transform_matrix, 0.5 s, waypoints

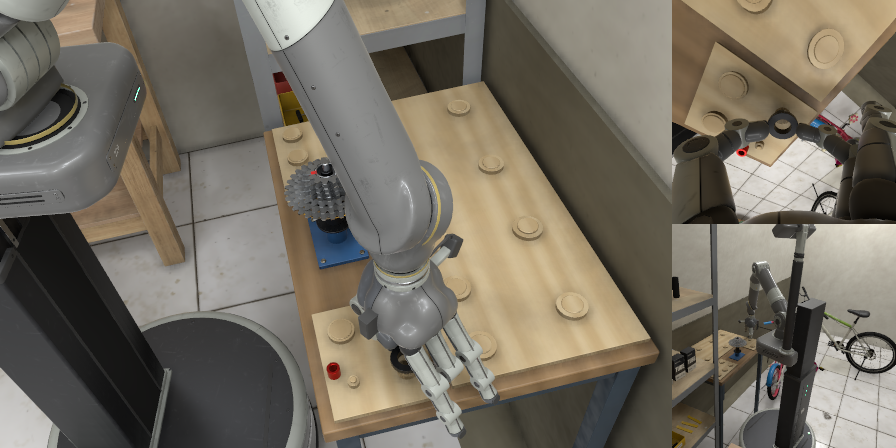R 521 -235 847, 0 0 -100, 69 -73 0, 32, tips 0 -30 158, 30 107 171, 0 25 161, -30 104 172. Base. Camera 507 -669 1567, -8 68 -73, 99 0 -11
matrix: 0.728 0.686 0.003 0.521 0.686 -0.728 -0.003 -0.235 0.000 0.005 -1.000 0.847; gripper: 0.032; thumb: 0.000 -0.030 0.158; index: 0.030 0.107 0.171; middle: 0.000 0.025 0.161; ring: -0.030 0.104 0.172
base: 0.000 0.000 0.000

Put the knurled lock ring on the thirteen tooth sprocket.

matrix: 0.731 0.683 0.004 0.521 0.682 -0.731 -0.018 -0.234 -0.009 0.016 -1.000 0.859; gripper: 0.018; thumb: 0.000 -0.024 0.156; index: 0.030 0.103 0.173; middle: 0.000 0.014 0.156; ring: -0.030 0.097 0.175
